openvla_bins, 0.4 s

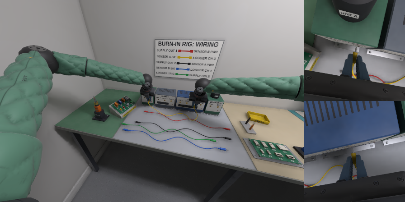R 323 33 790, 8 61 79, 97 13 -20, 11. L -22 -12 862, 9 61 79, 97 13 -21, 11. Base. Camera 541, 0 -84 -54

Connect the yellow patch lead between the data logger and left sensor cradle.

129 125 134 128 128 128 0 129 123 134 128 128 128 1 128 128 128
